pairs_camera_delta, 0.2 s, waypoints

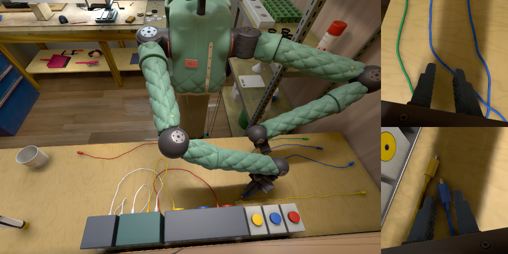R 299 331 886, -50 72 48, -56 -69 47, 25. L 439 123 985, 55 42 72, 11 82 -56, 25. Base. Camera 1909, 2 -57 -82

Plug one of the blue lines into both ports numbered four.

R: position x=-4 y=+7 z=+4 rotation rx=+0.1 ry=+0.1 rz=-0.7 | L: position x=+0 y=+0 z=-1 | base forward=+0 left=+0 turn_left=+0.0
